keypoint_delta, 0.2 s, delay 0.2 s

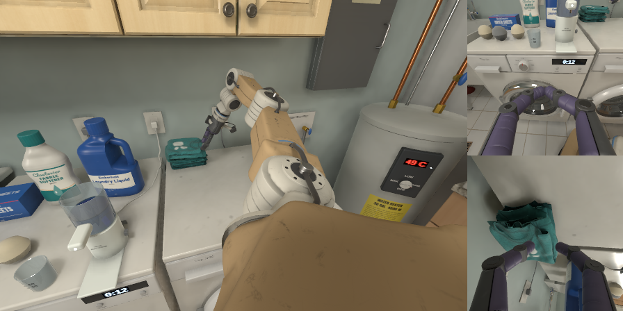R -129 377 709, -51 85 15, 2 19 -98, 31, tips 0 -24 146, 0 24 147. L -313 439 -39, -32 41 85, 93 0 36, 0, tips 0 7 145, 0 -7 146. Base. Head -75 32. Camera 500, 0 52 85, 100 0 0

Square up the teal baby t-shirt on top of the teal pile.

R511506502495499492484490500t500500500i500499500 L500500500500500500500500500t500497499i500503498 B500500500
